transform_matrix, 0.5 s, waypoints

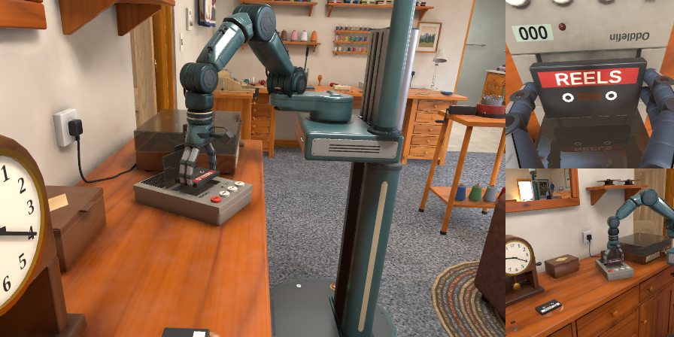R 423 297 924, 0 1 -100, 45 90 0, 95, tips 0 -56 123, 10 54 124, -10 54 124. Camera 296 1136 1237, 0 -94 -33, -100 -1 4
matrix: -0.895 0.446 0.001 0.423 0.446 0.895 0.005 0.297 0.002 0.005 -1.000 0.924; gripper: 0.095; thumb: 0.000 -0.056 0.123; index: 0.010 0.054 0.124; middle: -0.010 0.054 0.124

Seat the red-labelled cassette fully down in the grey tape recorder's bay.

matrix: -0.895 0.445 -0.001 0.425 0.445 0.895 0.003 0.296 0.003 0.002 -1.000 0.905; gripper: 0.094; thumb: 0.000 -0.057 0.123; index: 0.010 0.055 0.124; middle: -0.010 0.055 0.124
